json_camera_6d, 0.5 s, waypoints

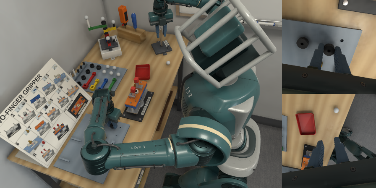R 103 -305 1154, 10 65 75, 98 -19 4, 24. L -137 147 1077, 10 66 75, 90 27 -35, 24. Base. Camera 931, -10 -65 -75
{"right": {"position": [0.103, -0.305, 1.154], "rotation": [-0.165, -0.734, 0.658, 0.981, -0.188, 0.036], "gripper": 0.024}, "left": {"position": [-0.137, 0.147, 1.077], "rotation": [0.431, -0.703, 0.566, 0.897, 0.267, -0.351], "gripper": 0.024}, "base": [0.000, 0.000, 0.000]}

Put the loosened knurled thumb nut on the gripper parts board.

{"right": {"position": [0.103, -0.305, 1.153], "rotation": [-0.165, -0.734, 0.658, 0.981, -0.188, 0.037], "gripper": 0.024}, "left": {"position": [-0.135, 0.156, 1.087], "rotation": [0.428, -0.703, 0.568, 0.899, 0.265, -0.350], "gripper": 0.036}, "base": [0.000, 0.000, 0.000]}
